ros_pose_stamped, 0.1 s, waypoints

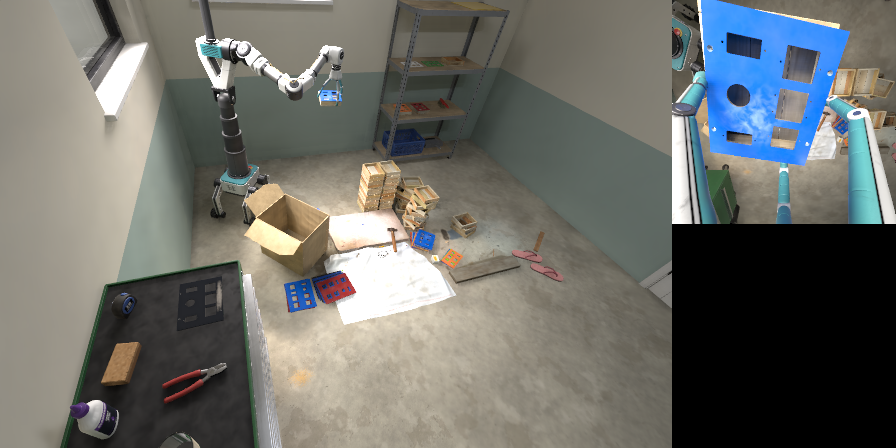R 198 -739 1059, 0 0 -100, 3 -100 0, 145, tips 0 -118 190, 46 30 205, -55 31 200. Base. Camera -1806 -1231 1911, 69 14 -71, 26 -96 7
pose: {position: {x: 0.1976, y: -0.7395, z: 1.0589}, orientation: {x: 1.000, y: 0.013, z: 0.001, w: 0.001}}
gripper: {position: 0.1448}
thumb: {thumb_x: 0.0000, thumb_y: -0.1184, thumb_z: 0.1904}
index: {index_x: 0.0463, index_y: 0.0296, index_z: 0.2054}
middle: {middle_x: -0.0546, middle_y: 0.0315, middle_z: 0.2000}
base: {forward: 0.0000, left: 0.0000, turn_left: 0.000}

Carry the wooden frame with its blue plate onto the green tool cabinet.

pose: {position: {x: 0.1969, y: -0.7394, z: 1.0601}, orientation: {x: 1.000, y: 0.015, z: -0.001, w: -0.001}}
gripper: {position: 0.1300}
thumb: {thumb_x: 0.0000, thumb_y: -0.1048, thumb_z: 0.1972}
index: {index_x: 0.0333, index_y: 0.0107, index_z: 0.2040}
middle: {middle_x: -0.0523, middle_y: 0.0297, middle_z: 0.1999}
base: {forward: -0.1261, left: 0.0168, turn_left: 0.176}
